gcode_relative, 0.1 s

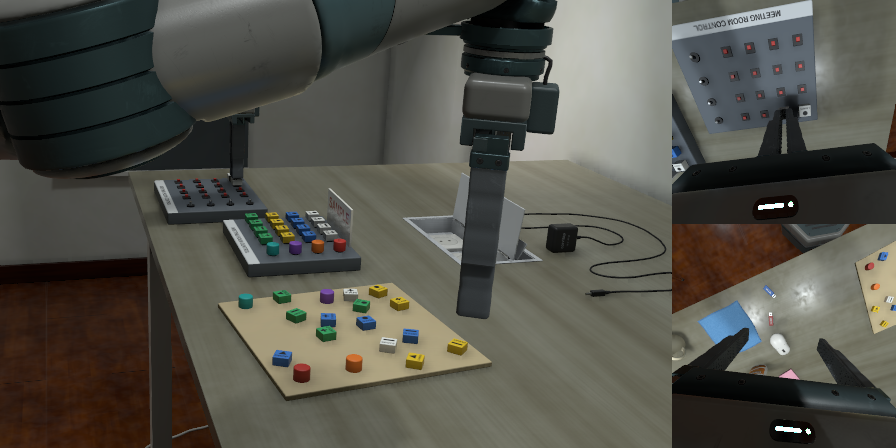R 673 -340 283, 0 0 -100, 29 96 0, 128. L 434 817 59, 1 0 -100, -23 97 0, 8. Base. Camera 491 -1001 534, 9 95 -31, 100 -7 5

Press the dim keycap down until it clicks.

T2 G91 G1 X-0.9 Y-0.6 Z-3.3 A0.0 B0.0 C0.0 S9.2
